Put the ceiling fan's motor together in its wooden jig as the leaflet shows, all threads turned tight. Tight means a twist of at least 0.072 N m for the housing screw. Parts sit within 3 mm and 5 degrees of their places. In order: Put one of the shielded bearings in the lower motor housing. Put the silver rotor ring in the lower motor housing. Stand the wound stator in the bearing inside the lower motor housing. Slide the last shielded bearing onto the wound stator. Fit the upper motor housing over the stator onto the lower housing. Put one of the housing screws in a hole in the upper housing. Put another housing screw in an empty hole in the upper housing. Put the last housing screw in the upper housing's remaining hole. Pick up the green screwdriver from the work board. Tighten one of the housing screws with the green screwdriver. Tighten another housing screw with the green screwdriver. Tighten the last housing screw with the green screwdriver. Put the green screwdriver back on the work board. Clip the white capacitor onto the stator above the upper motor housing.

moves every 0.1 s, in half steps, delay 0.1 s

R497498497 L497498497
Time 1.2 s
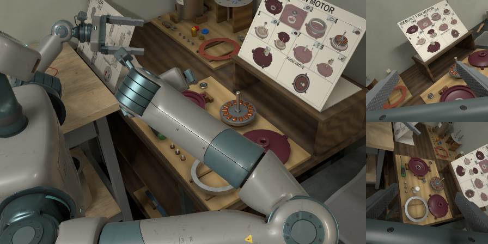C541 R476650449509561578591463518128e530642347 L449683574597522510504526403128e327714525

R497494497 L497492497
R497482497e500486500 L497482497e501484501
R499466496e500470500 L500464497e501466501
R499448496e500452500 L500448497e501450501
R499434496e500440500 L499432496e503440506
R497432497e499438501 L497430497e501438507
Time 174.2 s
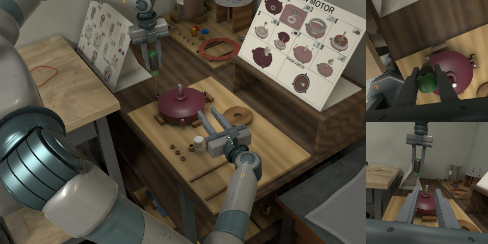C541 R498715508461500592592500539034e491713367 L453717578499600504595499532033e371629579

L501502497499592498500
L501502497499628498500
L503502496499642498500e494498501
L502502495499648498500
L502502495499650498500
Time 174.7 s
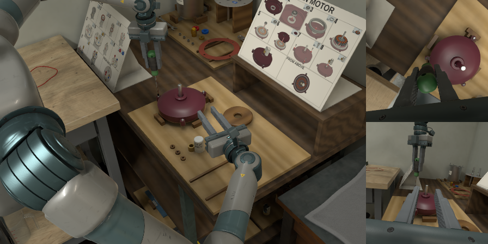C541 R498715508461500592592500539034e491713367 L454717578502600504594499467033e370629579

L502502495499652498500
L501502493499652498500e500500500
L499502494499652498500
L499502494499652498500
L499502494497650499500
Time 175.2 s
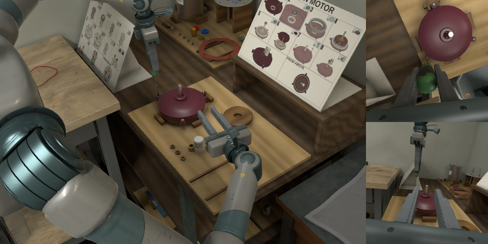C541 R499715508461500592592500539034e491713367 L454717578504600500520500402033e369629579

L499502494498650501500e511504499
L499502494500652500500
L497502493500652500500
L497502493499652498500e515500499
L496502495497650499500e515496499
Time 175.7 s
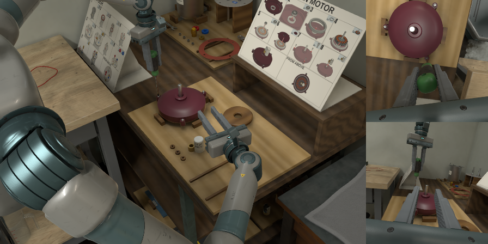C541 R499715508461500592592500539034e491713367 L454717577502600497427499432033e370629579

L496502495498642501500
L496502497498616501500
L498502496500584500500
hold
L498502496500524500500
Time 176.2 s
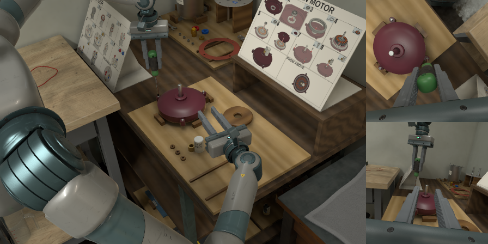C541 R499715508461500592592501539034e491713367 L454717577499600496400499502033e372629579

hold
L498502496
hold
L498502496500504500500
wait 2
L498502496500542500500
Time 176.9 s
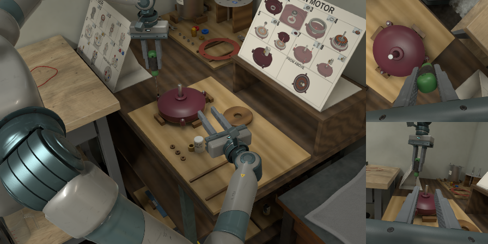C541 R499715508461500592592500539034e491713367 L454717577499600496401499511033e372629579

L496502497500576500500
L496502497500588500500
L496502497500574500500
L498502496500550500500
hold
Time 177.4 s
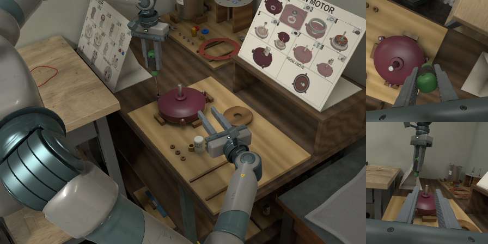C541 R499715508461500592592500539034e491713367 L453717577497600497410499543033e372629579

L498502496
hold
hold
hold
L498494496500502500500
L500484496500498500500
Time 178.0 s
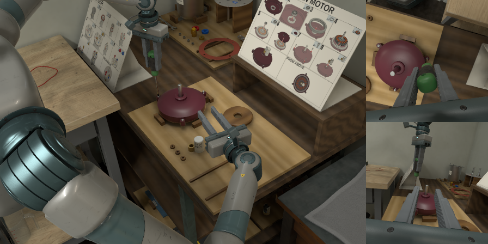C541 R499715508461500592592500539034e491713367 L453717577497600498417499556033e372629579

L505468496500482500500
L512452497500462500500e513480500
L522454496500428500500e523480498
L532464498500396500500e530484497
L541476498500370500500e536488496
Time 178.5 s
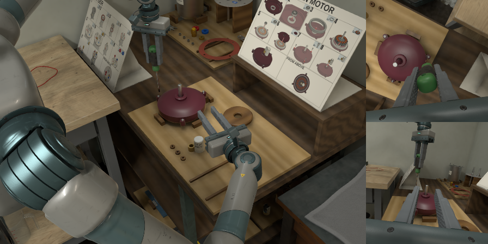C541 R498715508461500592592500539034e491713367 L456711577498600497406499534033e373627579

L547482500500356500500
L550486498500350500500
L549488501500348500500
L550490498500348500500
L549490501502346499500e539494492
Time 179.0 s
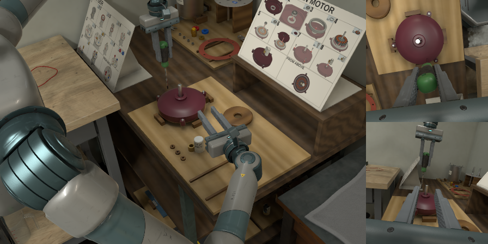C541 R499715508461500592592500539034e491713367 L465708578501600496420498440033e380625578

L549492501502346499500e540492492
L549492501502346499500e548490490
L549494501502346499500
L549496501502346499500
L547498501502346499500
